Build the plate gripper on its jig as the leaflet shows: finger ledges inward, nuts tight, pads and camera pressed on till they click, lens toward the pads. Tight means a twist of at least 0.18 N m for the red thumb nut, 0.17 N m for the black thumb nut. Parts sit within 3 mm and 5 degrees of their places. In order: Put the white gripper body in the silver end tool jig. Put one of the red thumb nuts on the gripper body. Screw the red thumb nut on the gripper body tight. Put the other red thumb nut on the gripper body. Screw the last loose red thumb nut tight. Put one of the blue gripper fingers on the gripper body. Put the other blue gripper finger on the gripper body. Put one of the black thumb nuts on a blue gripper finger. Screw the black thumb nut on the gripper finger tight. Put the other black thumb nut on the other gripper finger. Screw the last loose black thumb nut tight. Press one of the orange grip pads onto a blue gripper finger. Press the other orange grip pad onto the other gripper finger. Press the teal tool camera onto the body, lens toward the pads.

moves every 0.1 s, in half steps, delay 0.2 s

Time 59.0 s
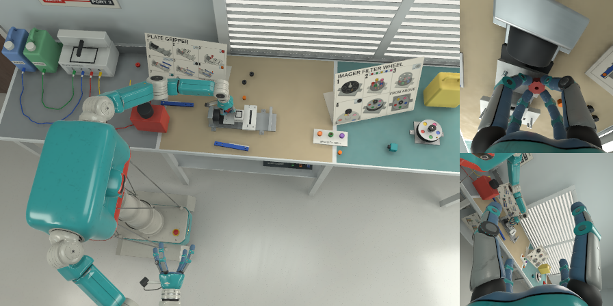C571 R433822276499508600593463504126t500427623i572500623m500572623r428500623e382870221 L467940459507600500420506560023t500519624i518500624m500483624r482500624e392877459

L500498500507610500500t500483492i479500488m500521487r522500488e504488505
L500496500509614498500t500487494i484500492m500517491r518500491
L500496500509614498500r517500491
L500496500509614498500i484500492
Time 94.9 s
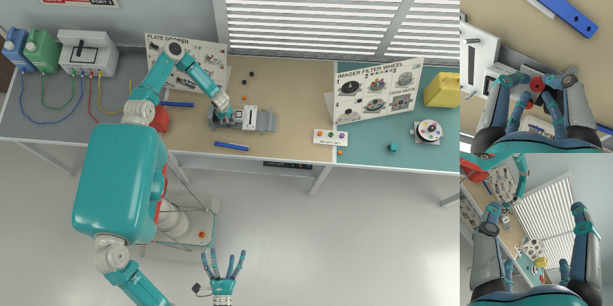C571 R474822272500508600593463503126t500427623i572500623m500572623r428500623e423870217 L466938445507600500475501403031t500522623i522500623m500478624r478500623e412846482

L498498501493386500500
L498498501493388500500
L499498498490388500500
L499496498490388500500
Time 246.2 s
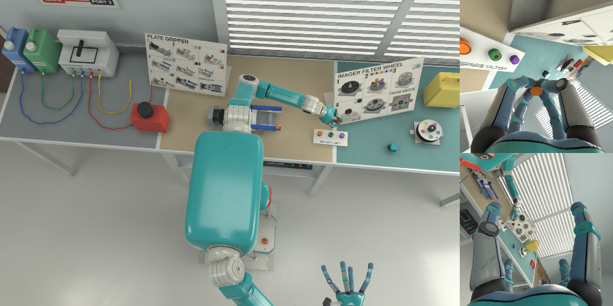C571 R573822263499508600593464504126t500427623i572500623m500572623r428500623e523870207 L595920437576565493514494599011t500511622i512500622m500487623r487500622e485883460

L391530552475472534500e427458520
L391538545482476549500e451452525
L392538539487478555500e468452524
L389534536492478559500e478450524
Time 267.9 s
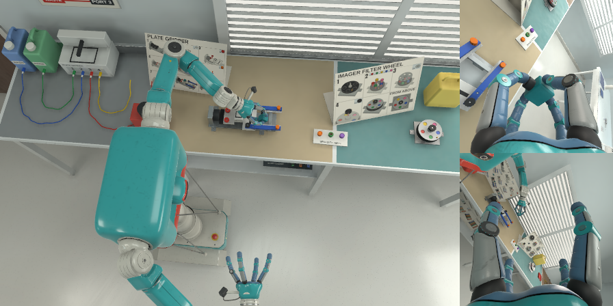C571 R494822269499508600593463504126t500427623i572500623m500572623r428500623e444870214 L509888424577562482563422503030t500521622i524500622m500478623r474500622e415847482

Li469498483m499531481r530498483
Li469498483m499531481r530498483
Li469498483m499531481r530498483
Li469498483m499531481r530498483
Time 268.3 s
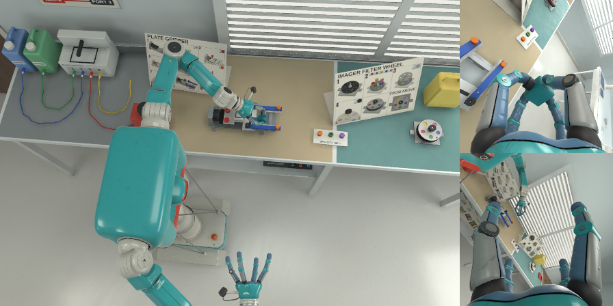C571 R494822269499508600593464504126t500427623i572500623m500572623r428500623e444870214 L509888424577562482563423503030t500521622i524500622m500478623r474500622e415847482

Li470498483m499531481r530498483
Li470498483m499531481r530498483
Li469498483m499531481r530498483
Li469498483m499531481r530498483
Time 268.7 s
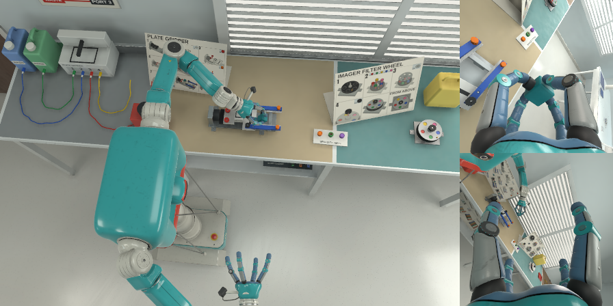C571 R495822269499508600593464504126t500427623i572500623m500572623r428500623e444870214 L509888424577562482563423503030t500521622i524500622m500478623r474500622e415847482

L497498502498500501500i470498483m499531481r530498483
L494504509495496506500i470498483m499531481r530498483
L483510518498496511500i470498483m499531481r530498483
L461520525524518519500i470498483m499531481r530498483
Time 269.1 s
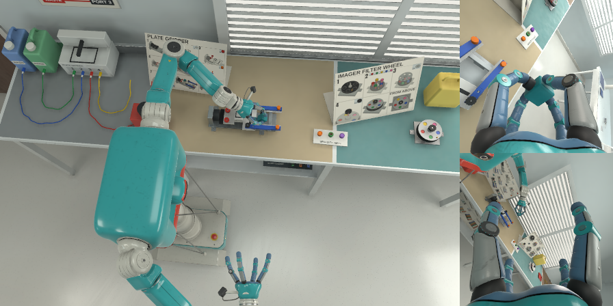C571 R494822269499508600593464504126t500427623i572500623m500572623r428500623e444870214 L509889425576563482565424505030t500521622i524500622m500478623r474500622e415846482

L438528527549542525500i470498483m499531481r530498483
L423532531563562530500i470498483m499531481r530498483e521336484
L417534533562572533500i470498483m499531481r530498483
L419534539557576535500i470498483m499531481r530498483e522388466
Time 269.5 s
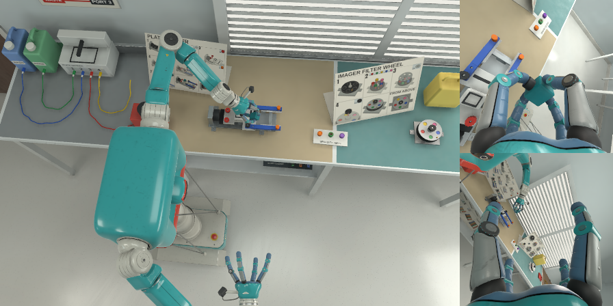C571 R494822269499508600593463504126t500427623i572500623m500572623r428500623e444870214 L496896431558580486573441465030t500521622i524500622m500478623r474500622e416822482

L423536541551580537500i470498483m499531481r530498483e518440477
L433536541542580536500i470498483m499531481r530498483
L440540540532576536500i470498483m499531481r530498483e486550518
L466548541524572532500i470498483m499531481r530498483e472610536
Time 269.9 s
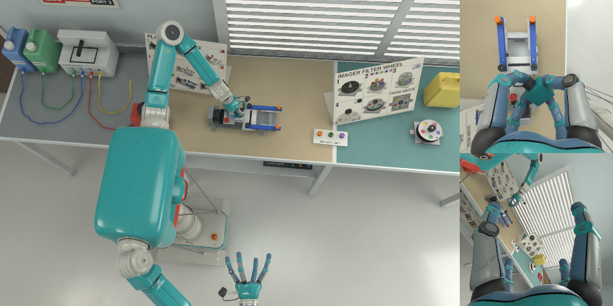C571 R494822269499508600593463504126t500427623i572500623m500572623r428500623e444870214 L479904439528596493547480414030t500521622i524500622m500478623r474500622e420807477

L487562540518566531500i470498483m499531481r530498483e488646531
L507570532513556528500i470498483m499531481r530498483
L525570526509538518500i470498483m499531481r530498483
L535562516504520509500i470498483m499531481r530498483
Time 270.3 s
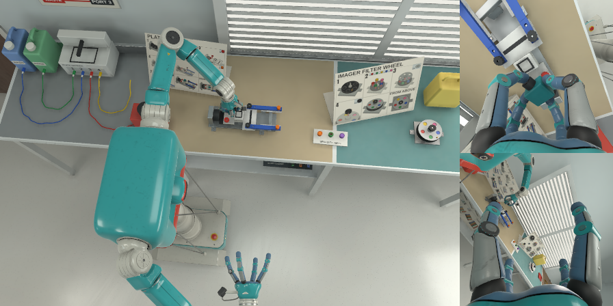C571 R494822270499508600593463504126t500427623i572500623m500572623r428500623e444870214 L475917448504600499503499400030t500521622i524500622m500478623r474500622e417833483

L532546509501510504500i470498483m499531481r530498483
L523530508i470497483m499531481r530498483
L511512504i470497483m499531481r530497483
Li470497483m499531481r530497483
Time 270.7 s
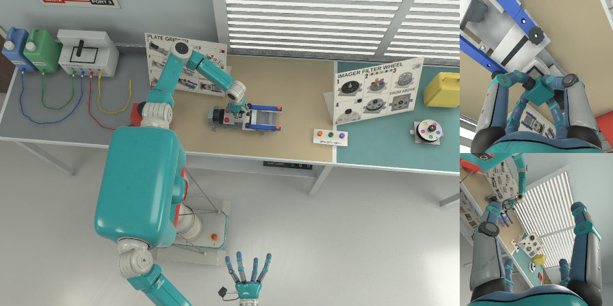C571 R494822269499508600593464504126t500427623i572500623m500572623r428500623e444870214 L481929450499600500492500400030t500521622i524500622m500478623r474500622e422848481

Li470497483m499531481r530497483
Li470497483m499531481r530497483
Li470497483m499531481r530497483
Li470497483m499531481r530497483
Li470497483m499531481r530497483
Li470497483m499531481r530497483
L500498500i470497483m499531481r530497483
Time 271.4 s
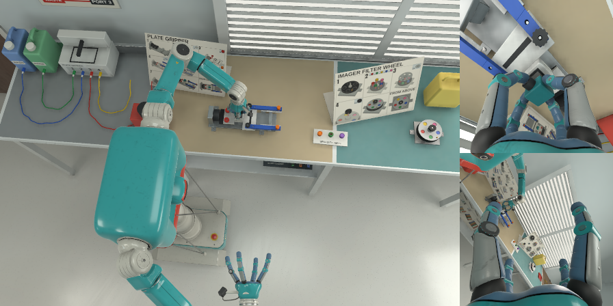C571 R494822269499508600593463504126t500427623i572500623m500572623r428500623e444870214 L482929450499600500492500400030t500521622i524500622m500478623r474500622e422849481

L503500500i470497483m499531481r530497483
L504504499500502500500i470497483m499531481r530497483
L504504499t500480489i470497483m499531481r530497483
L502504499i470497483m499531481r530497483
L500504500i470497483m499531481r530497483
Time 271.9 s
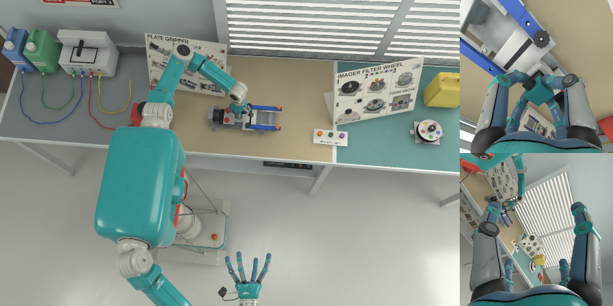C571 R494822269499508600593464504126t500427623i572500623m500572623r428500623e444870214 L483930450499600500491500400030t500521622i524500622m500478623r474500622e423850480

Li470497483m499531481r530497483
L500502500i470497483m499531481r530497483
L500502500i470497483m499531481r530497483
L498504501i470497483m499531481r530497483
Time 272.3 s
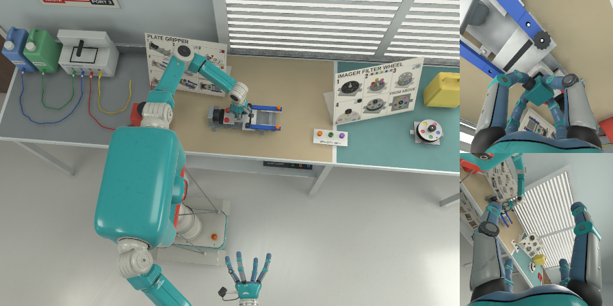C571 R494822269499508600593463504126t500427623i572500623m500572623r428500623e444870214 L483931450499600500491500400030t500521622i524500622m500478623r474500622e423851480

L498504501i470497483m499531481r531497483
Li470497483m499531481r531497483
Li470497483m499531481r530497483
Li470497483m499531481r530497483
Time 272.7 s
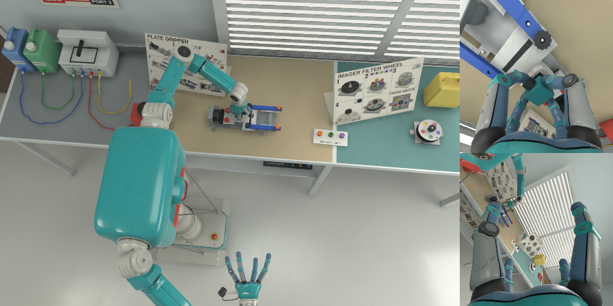C571 R494822269499508600593463504126t500427623i572500623m500572623r428500623e444870214 L483932450499600500491500400030t500521622i524500622m500478623r474500622e423852480

Li470497483m499531481r530497483
L499500498i470497483m499531481r530497483
L499504498i470497483m499531481r531497483
L499508498i470497483m499531481r531497483
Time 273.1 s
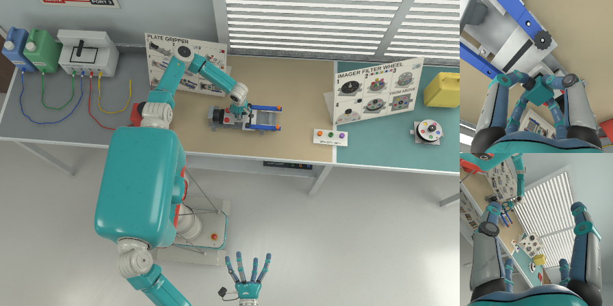C571 R494822269499508600593463504126t500427623i572500623m500572623r428500623e444870214 L483932450499600500491500400030t500521622i524500622m500478623r474500622e423852480

L500510500i470497483m499531480r531497483
L500514500i470497484m499531481r530497484
L500518500500500500500i470497484m499531482r530497484
L499520498i469500483m500531481
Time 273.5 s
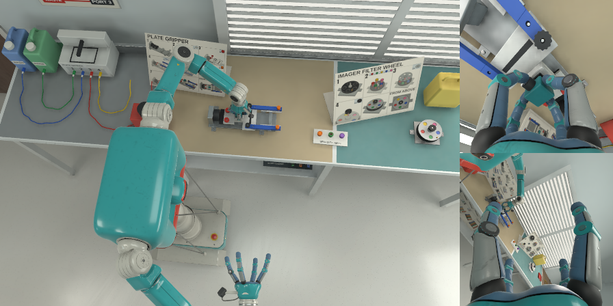C571 R494822269499508600593463504126t500427623i572500623m500572623r428500623e444870214 L483932450499600500491500400029t500521622i524500622m500478622r474500622e423852480

L500524500
L500524500
L501500502500500500500
L500500500
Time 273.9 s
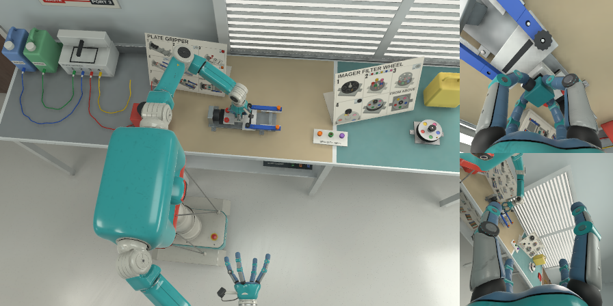C571 R494822269499508600593463504126t500427623i572500623m500572623r428500623e444870214 L483933450500600501491501400029t500521622i524500622m500478622r474500622e423852479

hold
hold
hold
hold
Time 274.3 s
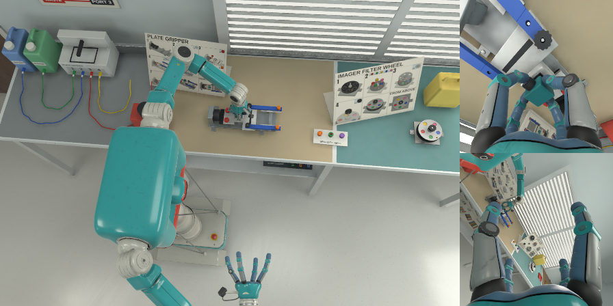C571 R494822269499508600593463504126t500427623i572500623m500572623r428500623e444870214 L483933450500600501491501400030t500521622i524500622m500478623r474500622e423852480

L499500498498500501500
L499498498
L499496498
L499494498
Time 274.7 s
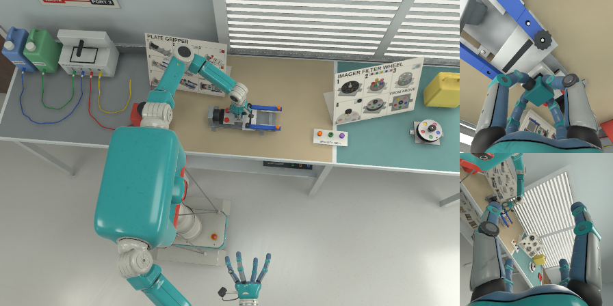C571 R494822269499508600593463504126t500427623i572500623m500572623r428500623e444870214 L483933450499600500491500400030t500521622i524500622m500478623r474500622e423852480

hold
L499494498
hold
hold
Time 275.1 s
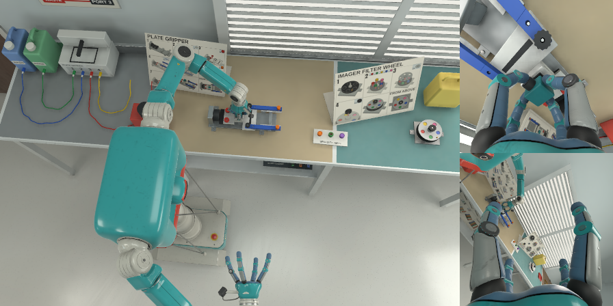C571 R494822270499508600593464504126t500427623i572500623m500572623r428500623e444870214 L483932450499600500491500400030t500521622i524500623m500478623r474500622e423852480

hold
L499496498
hold
hold
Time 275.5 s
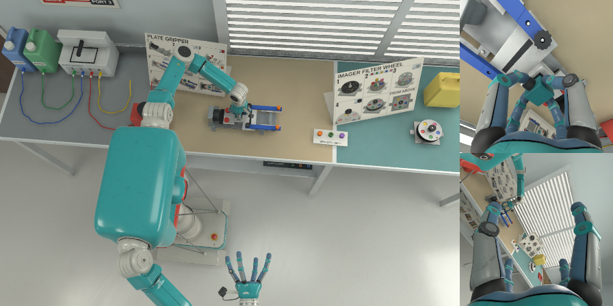C571 R494822270499508600593464504126t500427623i572500623m500572623r428500623e444870214 L483932450499600500491500400030t500521622i524500622m500478623r474500622e423852480

hold
Lt500488494i480500491m500520490r520500492
L499494498t500498499i496500499m500504499r504500499
Lt500501500i501500500m500499500r499500500
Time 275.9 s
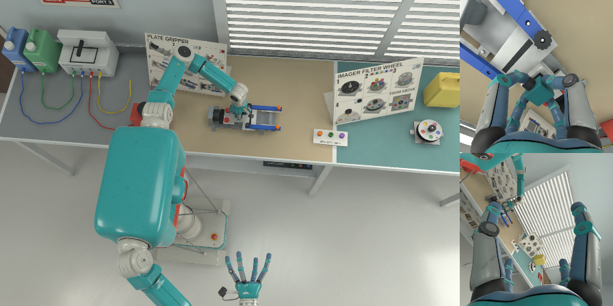C571 R494822270499508600593464504126t500427623i572500623m500572623r428500623e444870214 L483932450499600500491500400030t500521622i524500623m500478623r474500622e423852480

L499494498t500502500i502500500m500498500r498500500
Lt500503500i503500500m500497500r497500500
Lt500507500i506500500m500493499r494500500
Lt500508501i506500500m500490499r493500500
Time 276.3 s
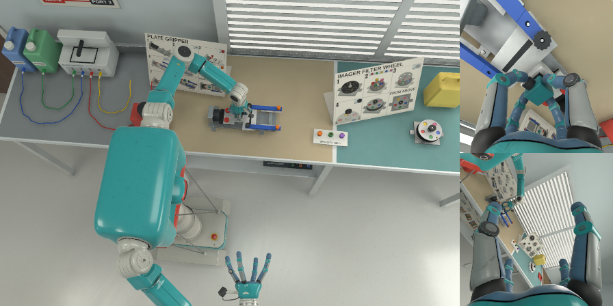C571 R494822269499508600593464504126t500427623i572500623m500572623r428500623e444870214 L483932450499600500491500400036t500524622i527500623m500474624r471500623e423851480

Lt500507501m500493500r496500500
Lr499500500
hold
Lt500501500i501500500
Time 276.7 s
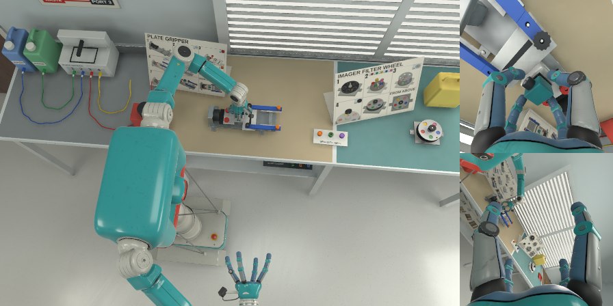C571 R494822269499508600593464504126t500427623i572500623m500572623r428500623e444870214 L483932450499600500491500400053t500532623i533500623m500466623r466500623e423851480

hold
hold
L498496501
L500488500
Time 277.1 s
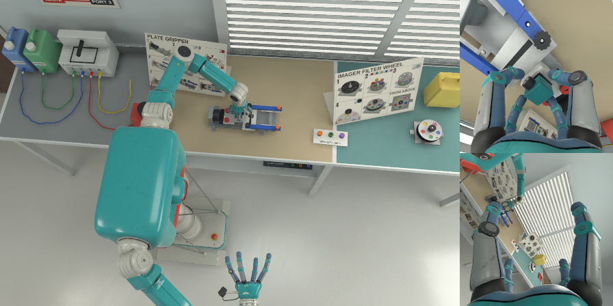C571 R494822269499508600593464504126t500427623i572500623m500572623r428500623e444870214 L483932450499600500491500400054t500533623i533500623m500466623r466500623e423851480

L500470500
L505450496500502497500
L517438490501504494500
L536432481503506490500
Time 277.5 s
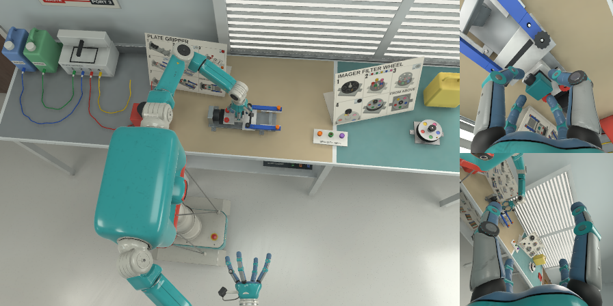C571 R494822269499508600593464504126t500427623i572500623m500572623r428500623e444870214 L484926450500600500491500400054t500533623i534500623m500466623r466500623e423847481

L557430469503512480500
L571430461507516472500
L575432456509518466500
L577430459511518462500
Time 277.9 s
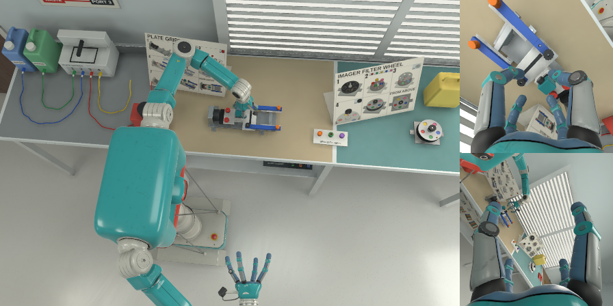C571 R494822269499508600593464504126t500427623i572500623m500572623r428500623e444870214 L496912444513599503483505402054t500533623i534500623m500466623r466500623e428844480

L578426464511516459500
L573424467513514458500
L570420470513512458500
L567416472513512458500
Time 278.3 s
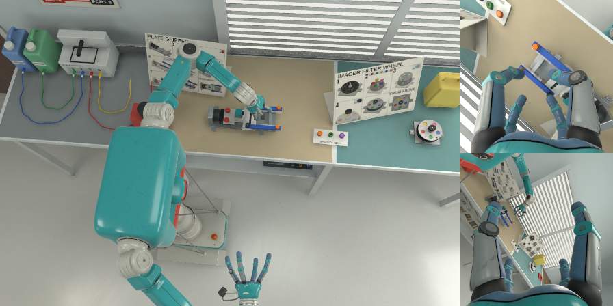C571 R494822269499508600593464504126t500427623i572500623m500572623r428500623e444870214 L513896436543590508475521406054t500533623i534500623m500466623r466500623e435845478

L560418477513510458500
L553422477513508460500
L541432481510506467500
L532446486510504473500
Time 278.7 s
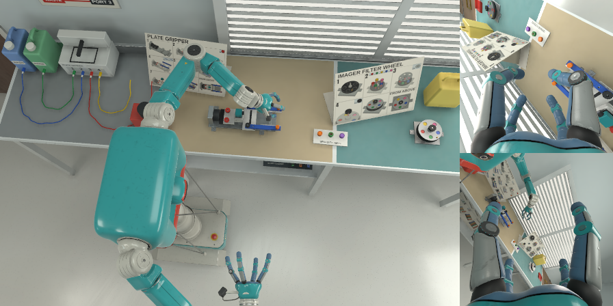C571 R494822269499508600593464504126t500427623i572500623m500572623r428500623e444870214 L528879431569572512477538410054t500533623i534500623m500466623r466500623e440846475

L523462488507502480500
L516476491505502486500
L506488495502502493500
hold
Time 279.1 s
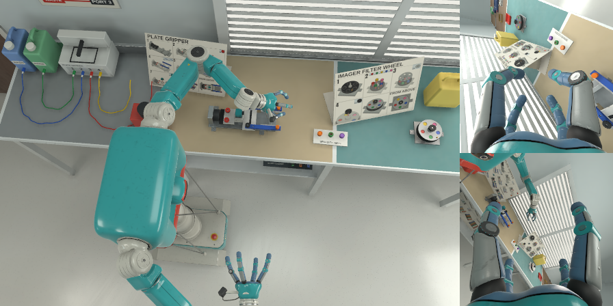C571 R494822269499508600593464504126t500427623i572500623m500572623r428500623e444870214 L534870428579560514481546413054t500533623i534500623m500466623r466500623e444846474

hold
hold
hold
hold
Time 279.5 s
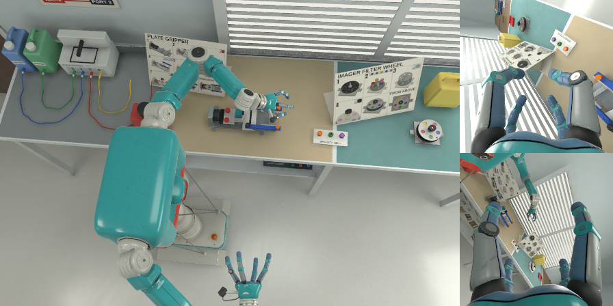C571 R494822269499508600593464504126t500427623i572500623m500572623r428500623e444870214 L534870428580559514481547414054t500533623i534500623m500466623r466500623e444847474

hold
hold
hold
hold
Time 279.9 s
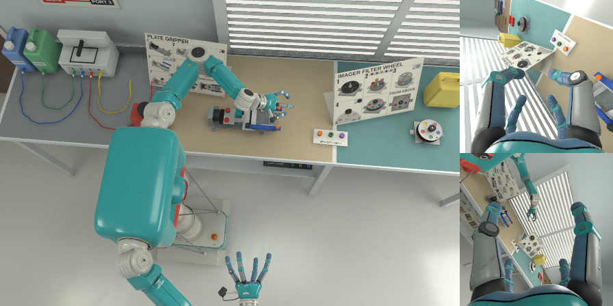C571 R494822269499508600593464504126t500427623i572500623m500572623r428500623e444870214 L534870428580559514481547414054t500533623i534500623m500466623r466500623e444847474

hold
hold
hold
hold
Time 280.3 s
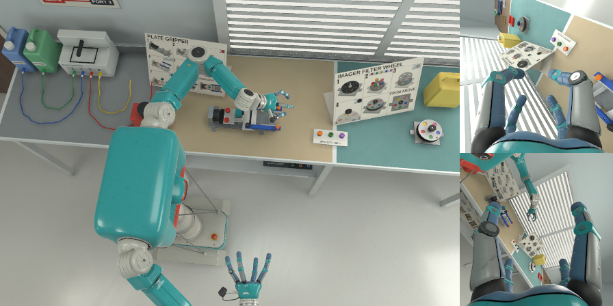C571 R494822269499508600593464504126t500427623i572500623m500572623r428500623e444870214 L534870428580559514481547414054t500533623i534500623m500466623r466500623e444847474

hold
hold
hold
hold
